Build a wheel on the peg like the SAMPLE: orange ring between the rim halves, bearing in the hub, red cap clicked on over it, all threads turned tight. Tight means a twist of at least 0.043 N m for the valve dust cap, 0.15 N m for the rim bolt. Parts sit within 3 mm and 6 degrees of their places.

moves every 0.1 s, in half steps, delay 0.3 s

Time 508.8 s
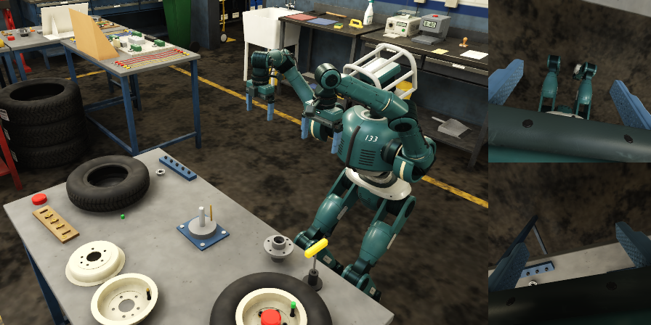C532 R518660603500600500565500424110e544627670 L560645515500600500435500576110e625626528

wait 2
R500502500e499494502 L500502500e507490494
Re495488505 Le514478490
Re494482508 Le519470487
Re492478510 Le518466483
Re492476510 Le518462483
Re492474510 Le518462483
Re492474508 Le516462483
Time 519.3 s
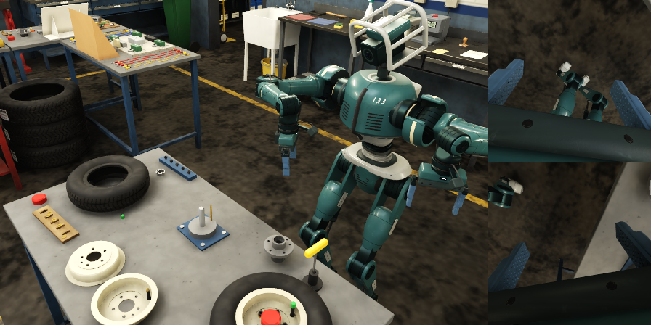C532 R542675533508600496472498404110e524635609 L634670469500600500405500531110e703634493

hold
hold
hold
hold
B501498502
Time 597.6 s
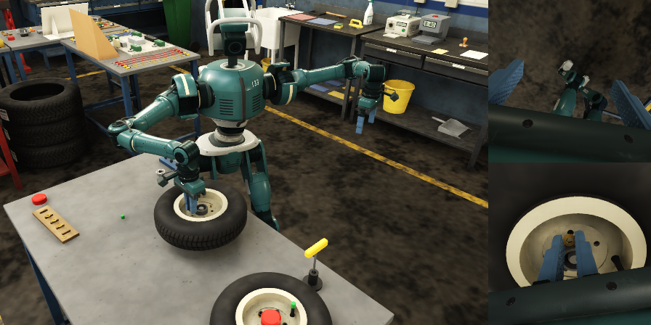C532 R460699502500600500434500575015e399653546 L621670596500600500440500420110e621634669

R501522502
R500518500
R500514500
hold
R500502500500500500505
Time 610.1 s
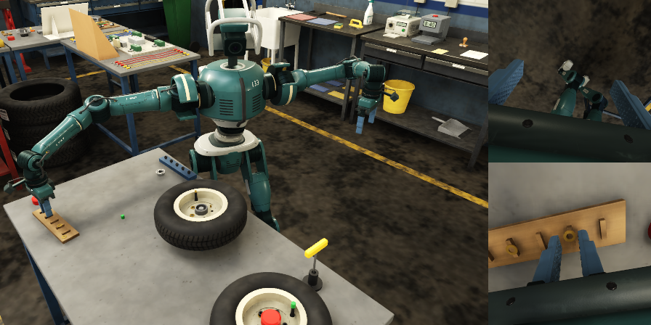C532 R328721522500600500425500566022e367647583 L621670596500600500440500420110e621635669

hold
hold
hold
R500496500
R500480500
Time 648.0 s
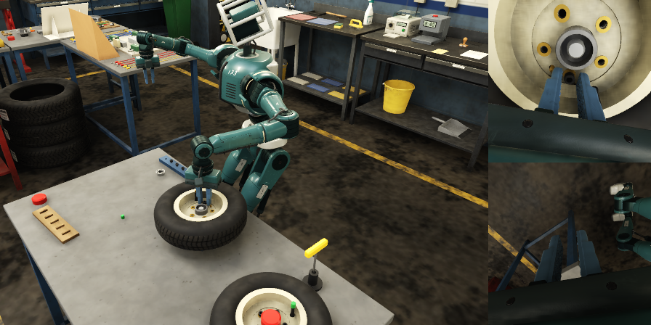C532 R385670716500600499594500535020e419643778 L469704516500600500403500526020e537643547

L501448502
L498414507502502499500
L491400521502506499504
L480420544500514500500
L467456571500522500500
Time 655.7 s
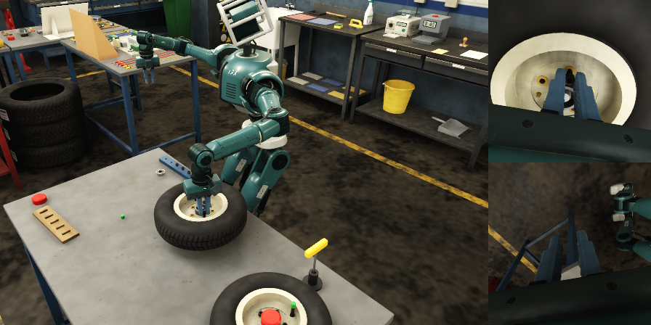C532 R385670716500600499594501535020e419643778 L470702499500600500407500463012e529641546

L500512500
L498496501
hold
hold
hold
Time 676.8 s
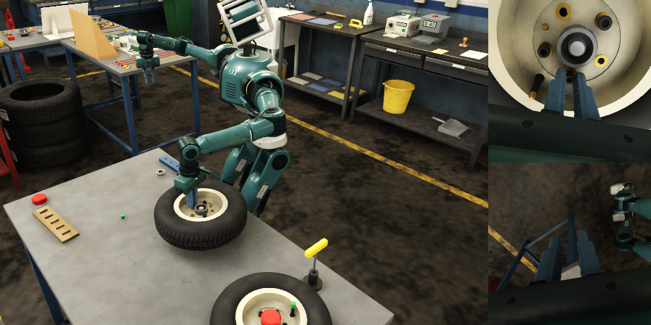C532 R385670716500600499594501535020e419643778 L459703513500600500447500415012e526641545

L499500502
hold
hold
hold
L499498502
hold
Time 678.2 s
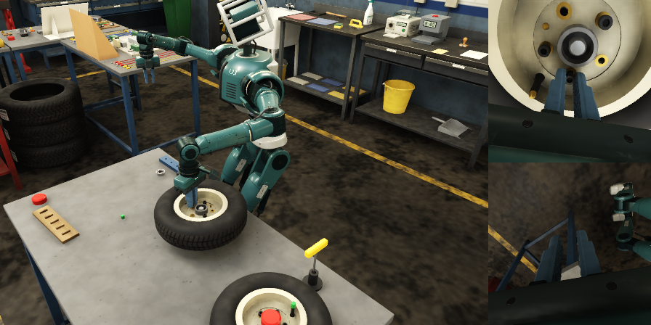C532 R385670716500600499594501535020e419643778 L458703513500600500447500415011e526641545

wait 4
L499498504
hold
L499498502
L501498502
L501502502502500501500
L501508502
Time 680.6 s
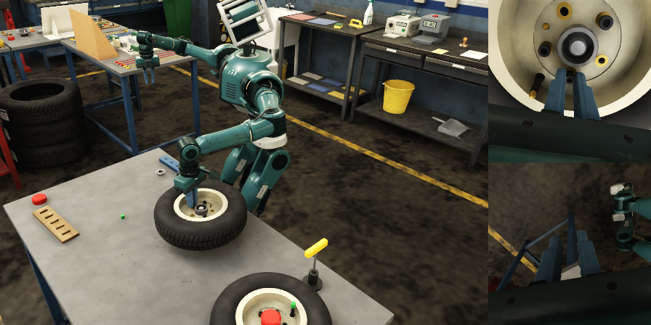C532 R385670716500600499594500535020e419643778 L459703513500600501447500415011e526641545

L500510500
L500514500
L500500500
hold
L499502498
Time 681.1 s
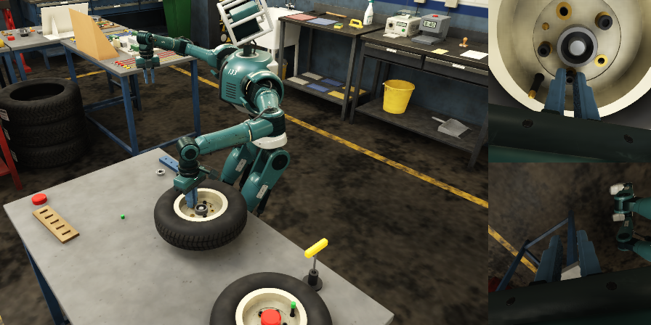C532 R385670716500600499594501535020e419643778 L458703513500600500447500415011e526641545

hold
hold
hold
hold
L500500500
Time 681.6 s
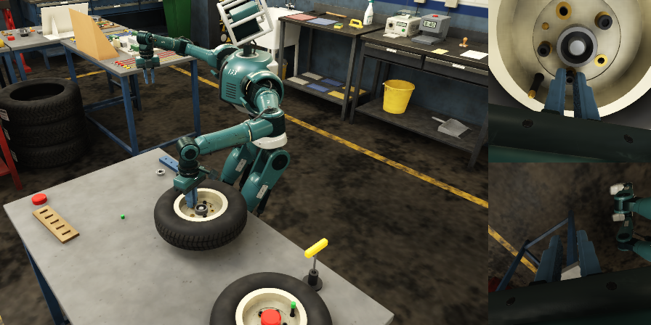C532 R385670716500600499594501535020e419643778 L458703513500600500447501415011e525641545

L500498500
L502498501
L503500503
L502504501
L501508502
L501512502
L500500500500500500500
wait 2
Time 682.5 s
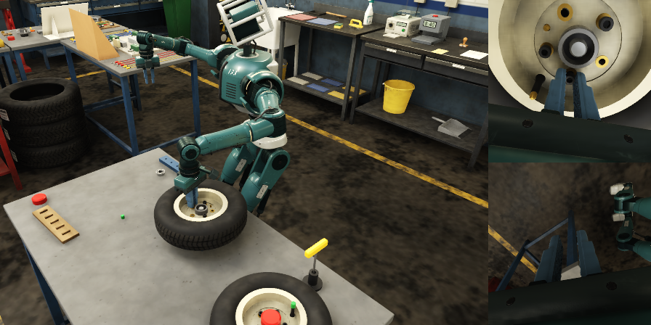C532 R385670716500600499594501535020e419643778 L459703513500600500447500415011e526641545

hold
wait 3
L501500502502502499500
L501498502
L499498502
L497498503
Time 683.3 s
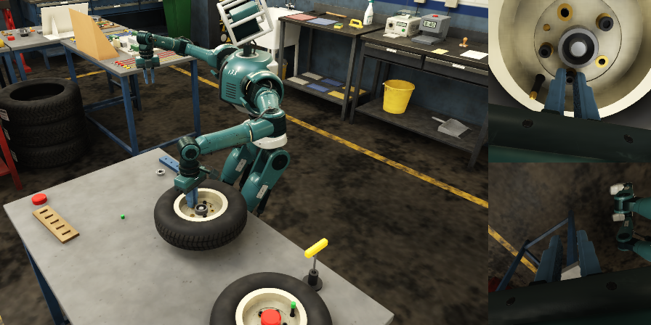C532 R385670716500600499594501535020e419643778 L459703513500600500447500415011e526641545

L495502503
L495506503
L497510503
L500500500500500500500
L498500501
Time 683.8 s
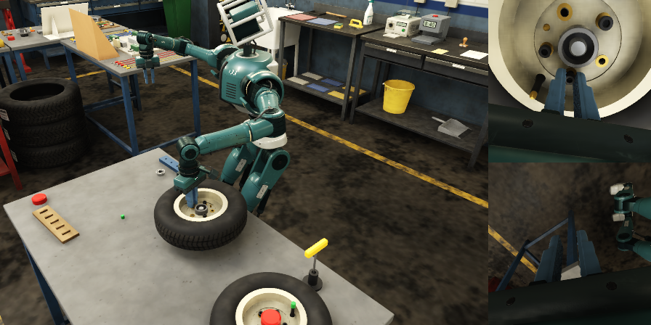C532 R385670716500600499594501535020e419643778 L459703513501600500447501415011e526641545

hold
hold
hold
hold
L499500502502500501500
L499498502
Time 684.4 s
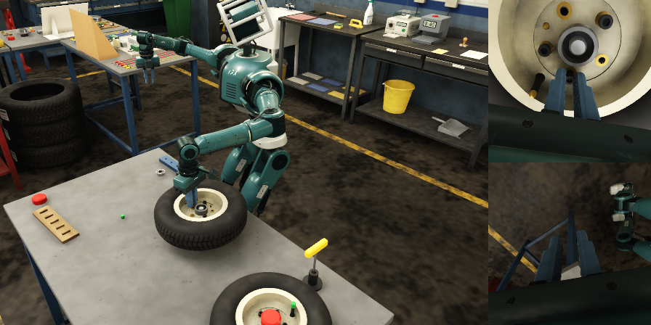C532 R385670716500600499594500535020e419643778 L458703513501600500447500415011e525641545

hold
L500498500501500502500
L502498499501500504500
L502502499
L502508499
L502512499
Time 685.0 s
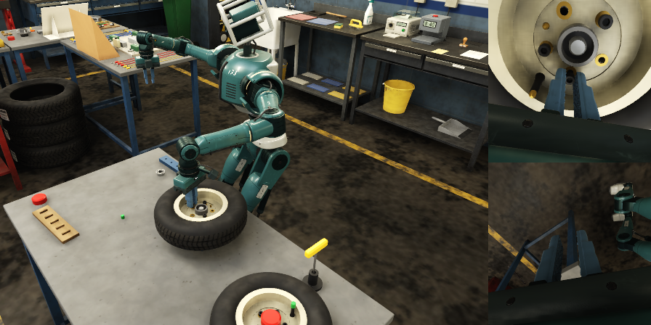C532 R385670716500600499594500535020e419643778 L458703513500600501447500415011e526641545

L502514499
L500500500
hold
hold
hold
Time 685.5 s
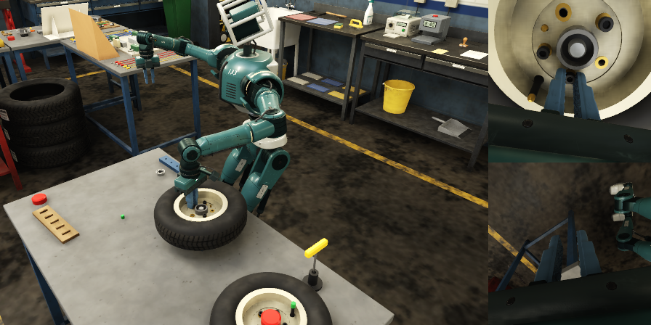C532 R385670716500600499594501535020e419643778 L459704512499600501447500415011e527642545

hold
hold
L502502499500500500510
L502502499500500500508
hold
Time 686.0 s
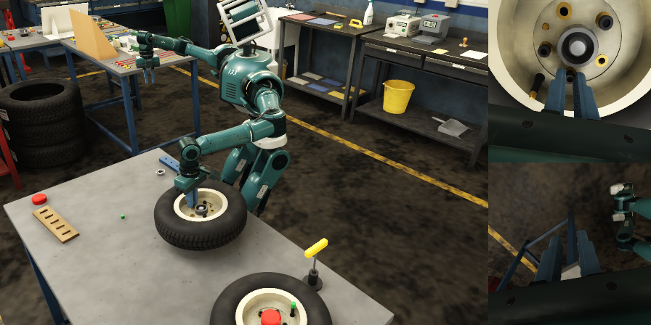C532 R385670716500600499594501535020e419643778 L458703513499600501447500415011e526641545

hold
L500496500
L500482500
L500472500
L500480500
hold
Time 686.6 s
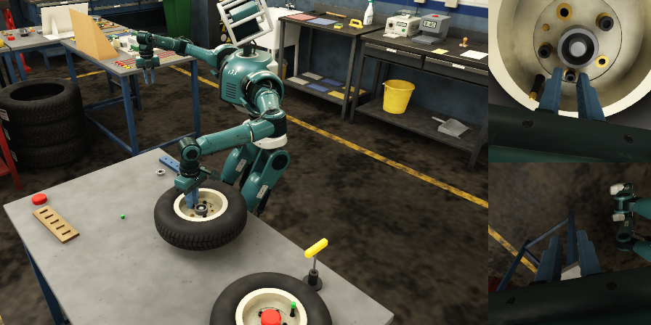C532 R385670716500600499594500535020e419643778 L459703513499600501447500415019e527642545

hold
L500480500
L501456502
L498428509500502500500
L495416522500508500505
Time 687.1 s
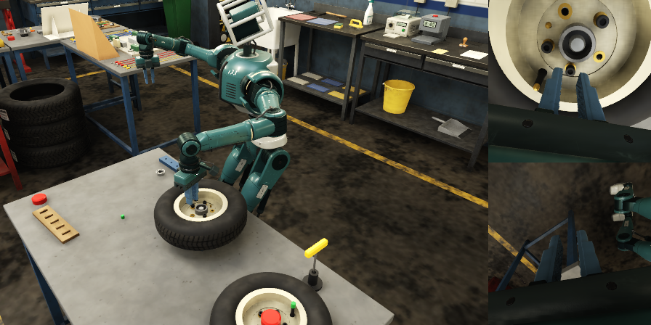C532 R385670716500600499594500535020e419643778 L459699513499600501447500415019e527641545

L487434547500518500500
L480466573499526498500
L474502598499534498500
L472530615500542500500e500498500
L471546621500544500500
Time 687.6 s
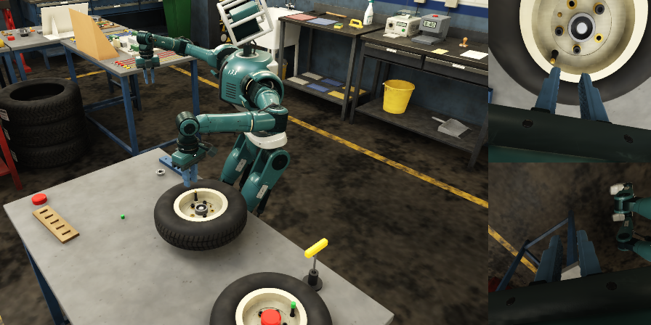C532 R385670716500600499594501535020e419643778 L457682518499600501441500419024e527638546

L470548623500544500500
L468548624502544499500
L468548624502546499500
L468548624502546499500e439490503
L468548624500544500500e426486509
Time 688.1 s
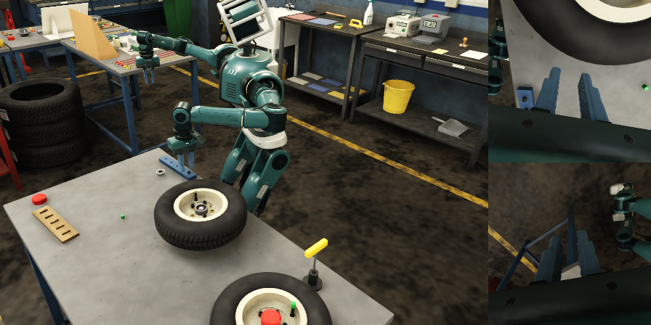C532 R385670716500600499594501535020e419643778 L450689548500600499416499446024e525638546

L469548620500544500500
L470550617502542499500
L475554602502536501500
L479558580502530501500
L486552549502518499500
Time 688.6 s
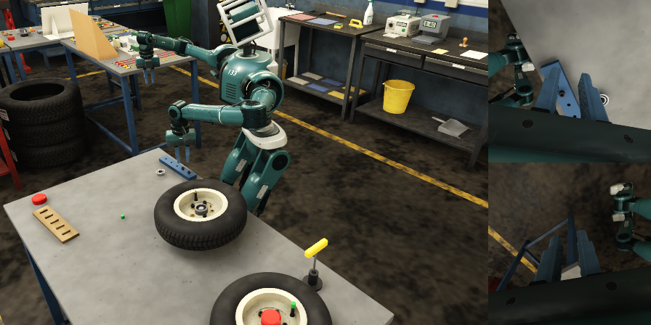C532 R385670716500600499594500535020e419643778 L442702582500600499401500486024e507636547

L493540522500508500500
L498524507
hold
hold
hold
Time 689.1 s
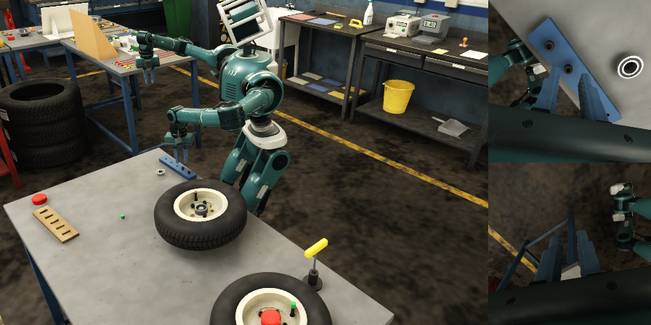C532 R385670716500600499594500535020e419643778 L437715600501600500400501509024e491640552

L502516501
L502534501
L502536501
L500524500501500502500e496504501
L502512499
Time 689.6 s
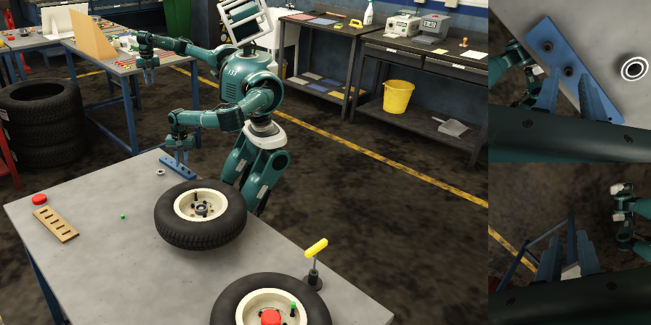C532 R385670716500600499594501535020e419643778 L437719600500600500400500509024e491641552

L500504500500500500476
hold
hold
hold
hold
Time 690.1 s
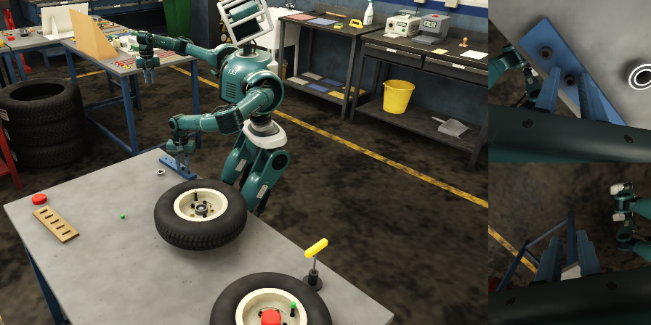C532 R385670716500600499594501535020e419643778 L438724600500600500400500509024e490643552

hold
hold
hold
L500496500
L500480500
L501460498
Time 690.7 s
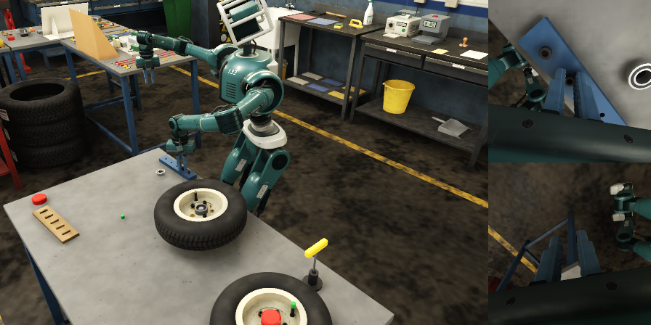C532 R385670716500600499594500535020e419643778 L438723600500600500400500509012e489643552

L503436487500492500500
L508424469500478500500
L514424436502456499500
L521434406502436499500
L527442388500422500500
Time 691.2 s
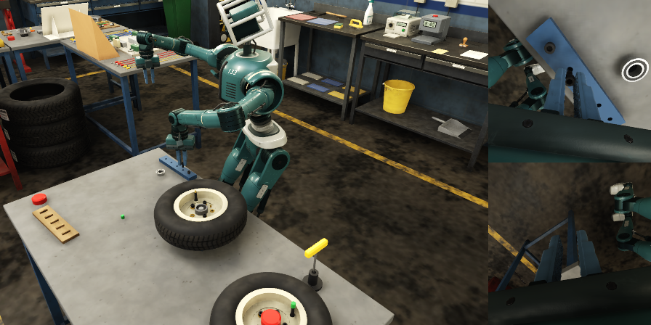C532 R385670716500600499594500535020e419643778 L438715599500600500400500506012e492639551

L527450381499416498500e581494487
L527452379499416498500e573494494
L526452378499416498500
L528452377498416499500
L528454377498416499500
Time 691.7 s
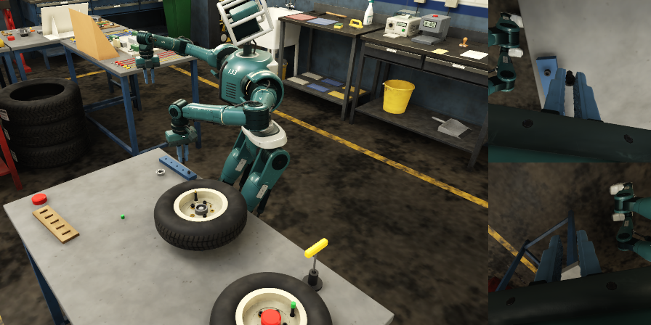C532 R385670716500600499594501535020e419643778 L443697574500600501414500448012e514636546

L526454378498416501500
L526454378500416500500
L526452378499416498500e496488501
L524454378498416499500e482480501
L524468386498422499500e478482502
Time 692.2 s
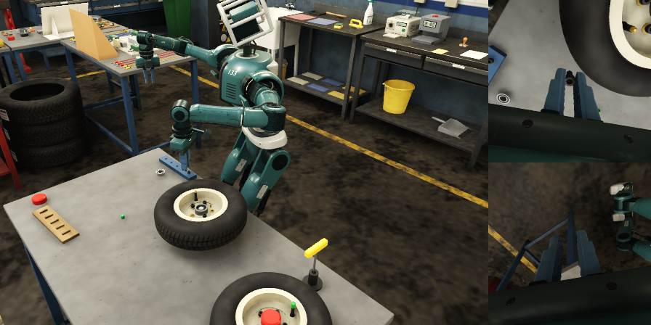C532 R385670716500600499594501535020e419643778 L451684541499600501477501403012e526637546

L521488399498432499500e471488501
L515518422498446499500
L509546446498464499500
L505558470498480499500
L501556487
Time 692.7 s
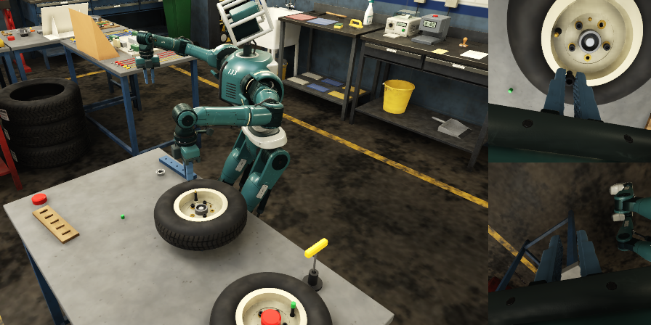C532 R385670716500600499594501535020e419643778 L458675510499600502550502413012e522633546

L499550496498498501500
L498546501
L500546500
L500544500
L500540500
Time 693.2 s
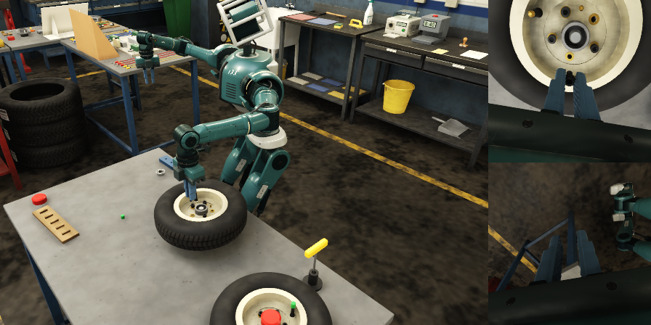C532 R385670716500600499594501535020e419643778 L459688502500600500565500424012e521637546

L500534500
L500520500
hold
hold
hold
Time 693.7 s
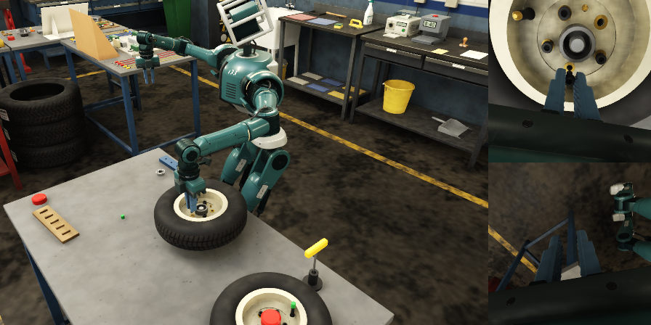C532 R385670716500600499594501535020e419643778 L459699502500600500565500424012e521640545

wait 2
L500502500
L500506500
L500508500499500498500
L501508498
L501508498
L500508500
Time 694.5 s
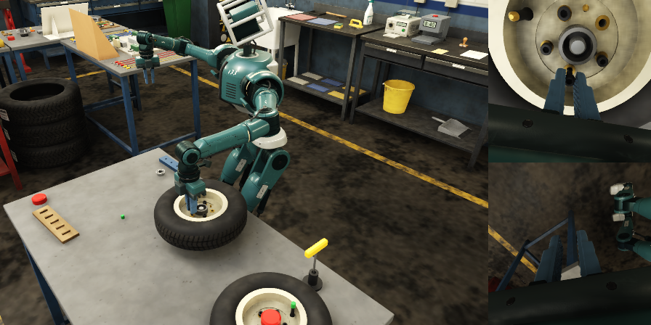C532 R385670716500600499594501535020e419643778 L459701502500600500565500424012e521641545

L500510500
L499502498
L500502500
hold
hold
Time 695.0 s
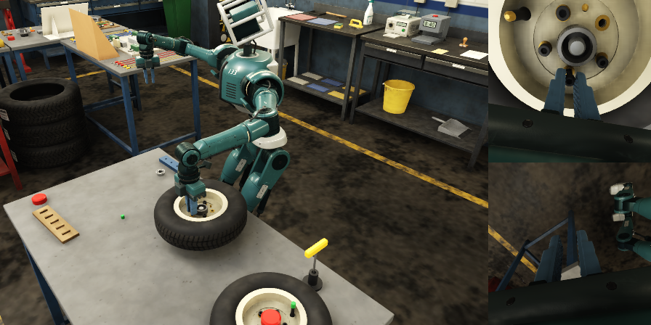C532 R385670716500600499594501535020e419643778 L460702502500600500565499424012e520641545

hold
hold
hold
L500498500
L500496500
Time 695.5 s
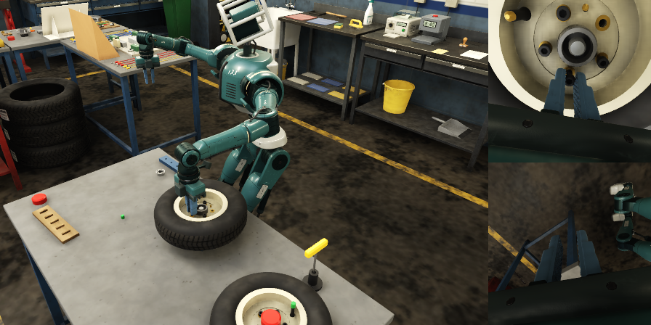C532 R385670716500600499594500535020e419643778 L460702502501600500565500424012e520641545

hold
L499498498501500502500
L499502498
L500508500
L500510500
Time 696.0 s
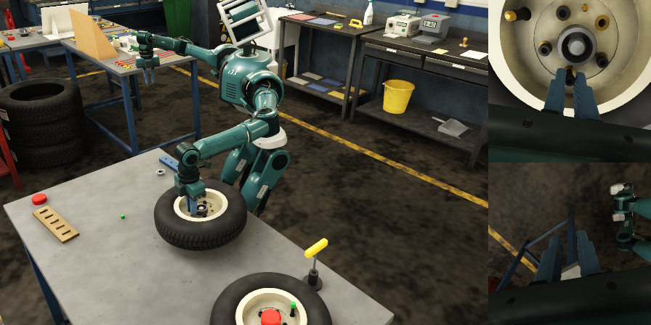C532 R385670716500600499594501535020e419643778 L460702502500600500565500424012e521641545

L500514500
L500500500
hold
hold
hold
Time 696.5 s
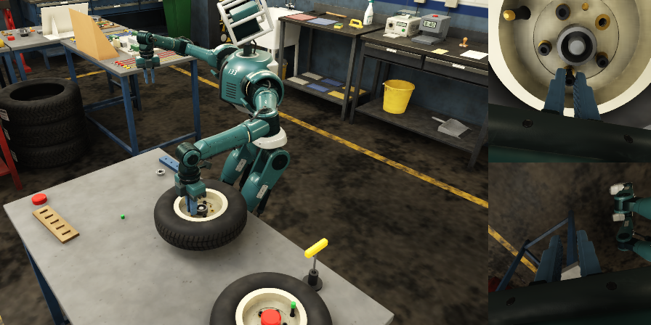C532 R385670717500600499594501535020e419643778 L460702502499600500565500424012e521641545

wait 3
L500498500
hold
L499498502
L497502503
L499506502
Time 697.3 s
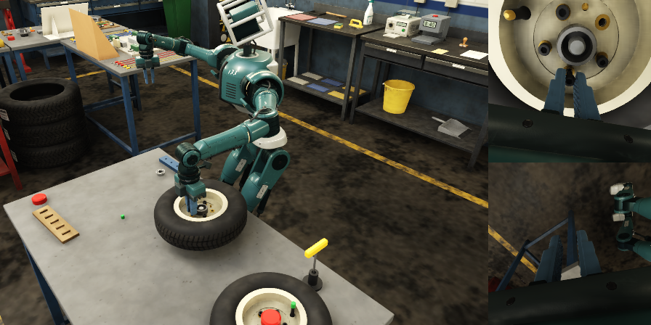C532 R385670716500600499594501535020e419643778 L459702502500600500565500424012e521641545

L500510500
L500512500
L500516500
L500502500
hold
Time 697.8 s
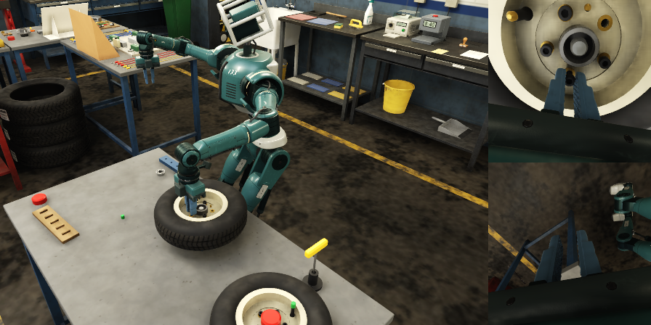C532 R385670716500600499594501535020e419643778 L459702502500600500565500424012e521641545

hold
hold
hold
hold
L502500499
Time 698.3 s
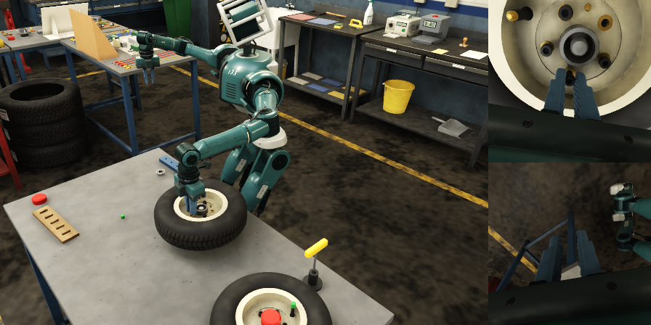C532 R385670716500600499594500535020e419643778 L459702502500600500565500424012e521641545

hold
L499498498
L499498498499500498500
L499500498
L501506498
L500508500
L500512500
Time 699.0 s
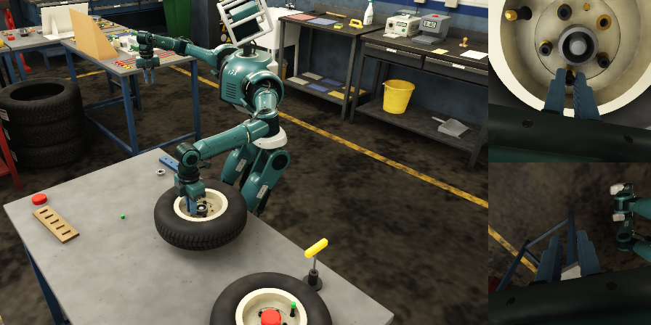C532 R385670716500600499594501535020e419643778 L459702502500600500565500424012e520641545

L499502498
hold
L500502500
hold
hold
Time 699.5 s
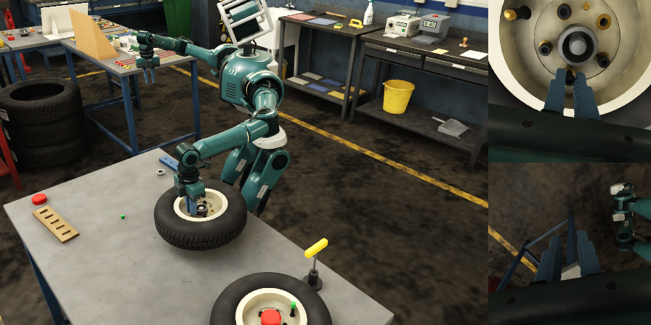C532 R385670716500600499594501535020e419643778 L459702502501600500565499424012e520641545

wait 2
L502500499
hold
L500498500
L501498502
L503502503499500502500
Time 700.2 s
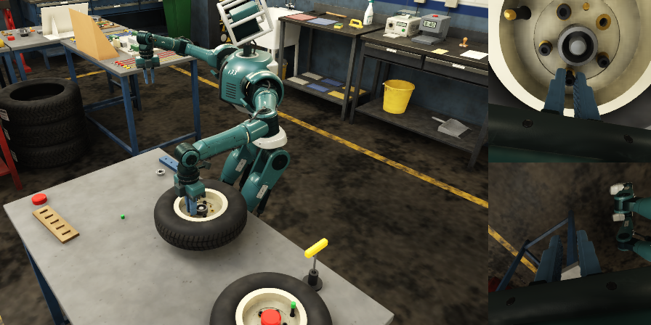C532 R385670716500600499594501535020e419643778 L459702502501600500565500424012e520641545

L502506501
L500508500
L500510500
L500510500
L500510500
L500508500
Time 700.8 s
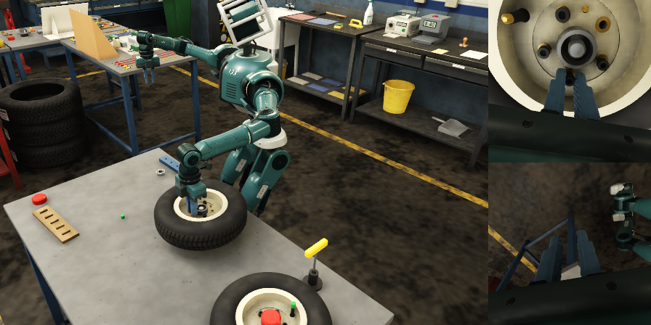C532 R385670716500600499594501535020e419643778 L460703502500600499565500424012e522642545

hold
hold
L500500500
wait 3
L500500500500500500510
L500500500500500500508
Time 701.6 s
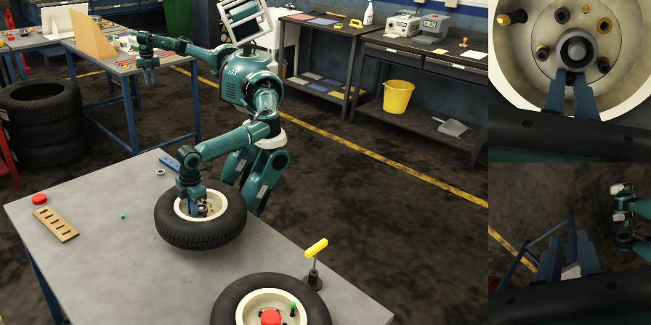C532 R385670716500600499594500535020e419643778 L460705502500600500565500424012e522642545

hold
hold
hold
L500488500
L498476501
L498480501
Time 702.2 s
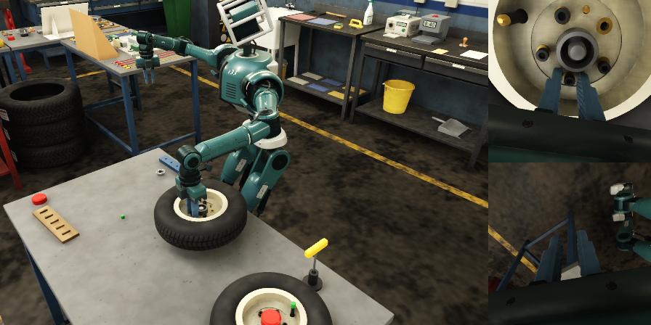C532 R385670716500600499594501535020e419643778 L460705502500600500565500424020e522642545

hold
hold
hold
L500480500
L500456500
L500424500
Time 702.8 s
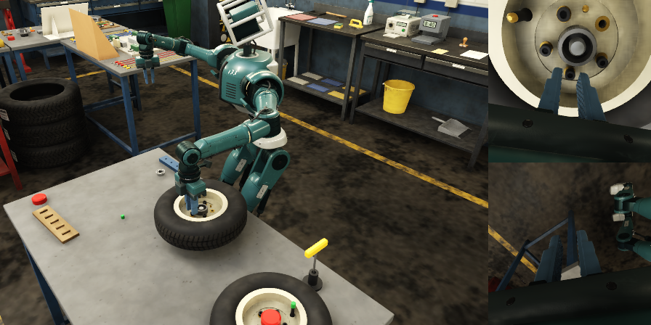C532 R385670716500600499594500535020e419643778 L460701502500600500565500424020e522641545

L499400504500502500500
L495404522500508500500
L492426541499516498504
L488466567501528498500
L485502593502540499500
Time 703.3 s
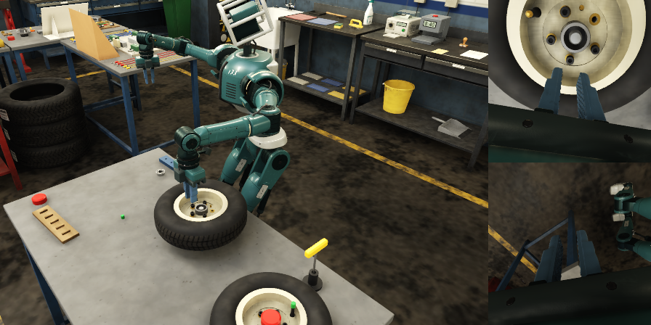C532 R385670716500600499594500535020e419643778 L460686502499600500564500424020e521638546

L483530610502546499500e531510500
L481546617500550500500e523508500
L480554621502550499500
L480556621502550499500
L480556621502552499500
